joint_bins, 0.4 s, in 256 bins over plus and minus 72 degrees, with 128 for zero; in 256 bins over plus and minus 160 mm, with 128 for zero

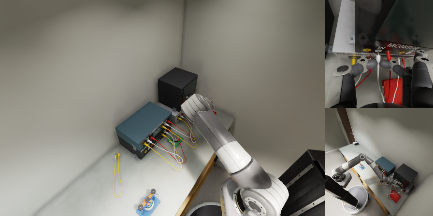R joints 42 65 -49 94 112 51 -57, 316 -739 136, 40 -62 -67, -57 -75 35, 4, tips 0 -16 159, 30 105 172, 0 11 161, -30 95 176. Torso joints 822. Base. Camera 379 271 1017, 10 -74 -67, -99 -13 -1

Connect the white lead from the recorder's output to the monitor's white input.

129 129 129 128 134 131 123 0 128 128 128 128 128 128 128 128 128 128 127 128 128 128 128 128
